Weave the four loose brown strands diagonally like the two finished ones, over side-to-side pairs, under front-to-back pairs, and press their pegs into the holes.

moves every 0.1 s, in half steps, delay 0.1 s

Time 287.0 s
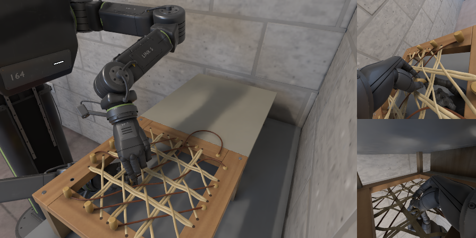C534 R475598331553437443584528547000t513533604i515547605m505538553r491536547l482535543e362603326 L477590330513599494464511593001t512471605i513450605m505463557r491466551l482467546e492532423

Rt502508498i500490497 Lm500500498r500499498l501499498
hold
hold
Lm500499498r500499498l500499499
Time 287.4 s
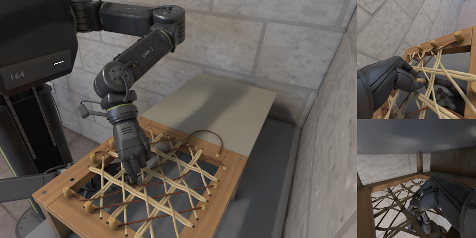C534 R475598331553437443584528547000t513532604i513547606m505538553r491536547l482535543e362603326 L477590330513599494464511593001t512471605i513450605m505463555r492465549l482466544e492532423

hold
hold
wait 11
Rt501508497i502491496
Rt500504499i500496499
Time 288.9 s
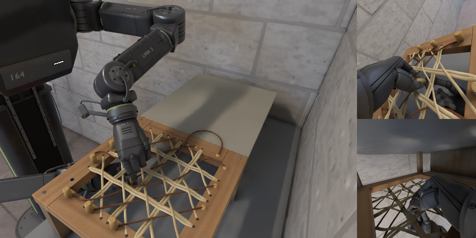C534 R475598331553437443584528547000t513532605i513547606m505538553r491536547l482535543e362603326 L477590330513599494464511593002t513471605i513450605m505462553r492464547l482465543e492532423

Rt500499500i500501500
hold
Rt500498500i500502500
Rt500498500
